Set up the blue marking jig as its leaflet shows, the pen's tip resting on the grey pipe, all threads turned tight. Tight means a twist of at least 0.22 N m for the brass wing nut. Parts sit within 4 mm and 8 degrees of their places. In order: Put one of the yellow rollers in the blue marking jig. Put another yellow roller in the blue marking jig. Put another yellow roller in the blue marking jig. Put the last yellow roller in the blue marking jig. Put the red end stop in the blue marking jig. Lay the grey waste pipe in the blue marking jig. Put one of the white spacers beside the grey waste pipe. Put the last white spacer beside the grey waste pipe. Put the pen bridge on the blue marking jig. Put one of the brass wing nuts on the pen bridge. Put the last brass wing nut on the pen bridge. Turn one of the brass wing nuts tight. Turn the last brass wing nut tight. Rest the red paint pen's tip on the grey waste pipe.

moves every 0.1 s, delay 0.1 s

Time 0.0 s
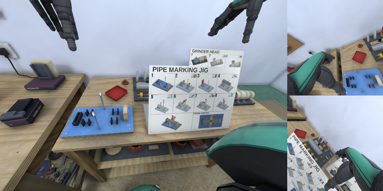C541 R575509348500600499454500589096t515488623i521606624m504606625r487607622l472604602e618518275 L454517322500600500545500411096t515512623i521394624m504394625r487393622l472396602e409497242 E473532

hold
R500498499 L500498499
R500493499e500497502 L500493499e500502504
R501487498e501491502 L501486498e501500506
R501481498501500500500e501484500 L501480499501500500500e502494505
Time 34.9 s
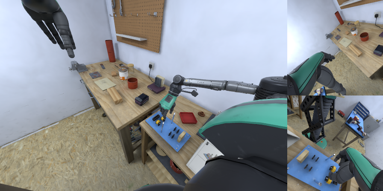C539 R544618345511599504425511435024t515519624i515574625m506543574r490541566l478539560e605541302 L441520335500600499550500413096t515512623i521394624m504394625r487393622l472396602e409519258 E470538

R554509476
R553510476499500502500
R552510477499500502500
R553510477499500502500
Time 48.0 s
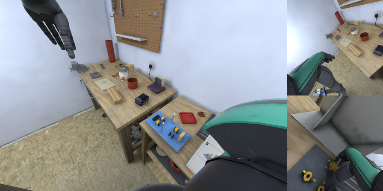C539 R637648297489599512424499434016t515525625i515568626m507544574r490540566l479539560e617536280 L441521335500600499550500413096t515512623i521394624m504394625r487393622l472396602e409520258 E470538

Rt501513497i502486496m500500497r500500497l501500497
Rt502518495i503483495
Rm500500497r500500497l501501497
Rt502518495i503483495m500500497r500500497l501500497
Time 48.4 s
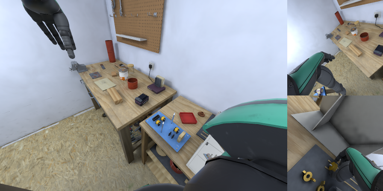C539 R637648297489599512424499434014t515525624i516566625m507544572r490540563l479539557e617536280 L441521335500600499550500413096t515512623i521394624m504394625r487393622l472396602e409520258 E470538

Ri502483495m500500497l500500498
Rm500500497r500500497l500500498
R499498500
R497487502m500500497r500501497l500501498
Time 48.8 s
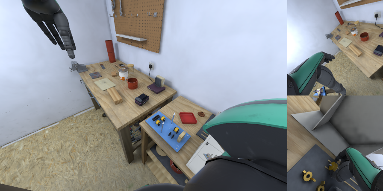C539 R637648297489599512424499434014t515526624i516566625m507544568r490540560l479539555e617536280 L441521335500600499550500413096t515512623i521394624m504394625r487393622l472396602e409520258 E470538

R493475506
R482469518501501498500m500500497r500501498l500501498
R470471530501501497500
R462477538501500497500m500501498r500501499
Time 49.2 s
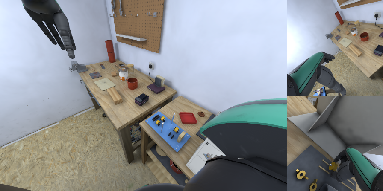C539 R631639302491599513424501435014t515526624i515566625m507544565r490541557l478541552e618526274 L441521335499600499550500413096t515512623i521394624m504394625r487393622l472396602e409520259 E470538

R459482540501500498500
R458485539502501498500m500501499r499501499l500501499
R457485537502501498500
R454485533502501497500e499499503
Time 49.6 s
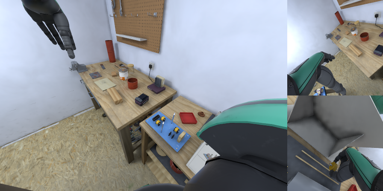C539 R617632316494599514424505435015t515526624i515566625m507545563r490542557l478541551e618523274 L441521335500600499550500413096t515512623i521394624m504394625r487393622l472396602e409520258 E470538

R450485529501500497500
R448484523502500497500
R446484518502501497500
R444485512502501497500
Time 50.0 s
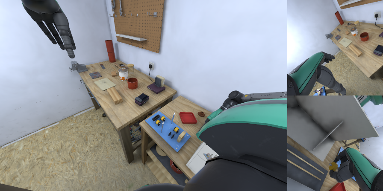C539 R594625329500599517424511436015t515526624i515566625m507545563r490542556l478542551e616521277 L441521335500600499550500413096t515512623i521394624m504394625r487393622l472396602e409520258 E470538

R443485507502501498500
R443486502501501498500
R442488498501501497500e499505508
R442496496502500497500
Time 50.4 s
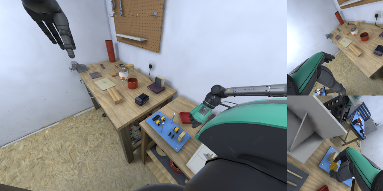C539 R571619332505598519424516437015t515526624i515566625m507545563r490542556l478542551e616521280 L441521335499600499550500413096t515512623i521394624m504394625r487393622l472396602e409520258 E470538

R444505496502500498500
R453523496501500498500
R465538497
R480542498
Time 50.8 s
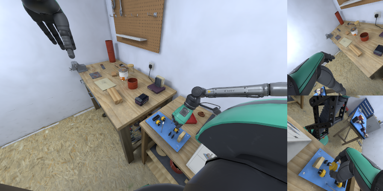C539 R549624330509597521425520437015t515526624i515566625m507545563r490542556l478542551e612530291 L441521335500600499550500413096t515512623i521394624m504394625r487393622l472396602e409520259 E470538

R492536499
R499521499501501500500
hold
R501500499
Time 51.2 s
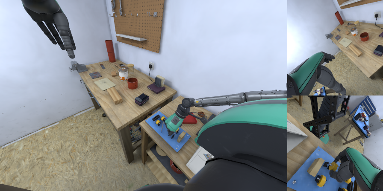C539 R546637330509597521424520438015t515526624i515566625m507545563r490542556l478542551e610536295 L441521335500600499550500413096t515512623i521394624m504394625r487393622l472396602e409520258 E470538

hold
hold
R500501500500499500500
R500502500499498500500
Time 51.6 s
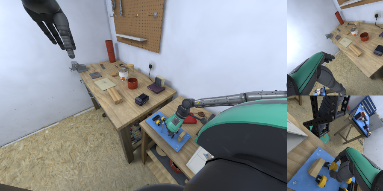C539 R546637330509597522424521438015t515526624i515566625m507545563r490542556l478542551e610536295 L441521335500600499550500413096t515512623i521394624m504394625r487393622l472396602e409520258 E470538

R500503500
R500503500
R500504499
R500505500
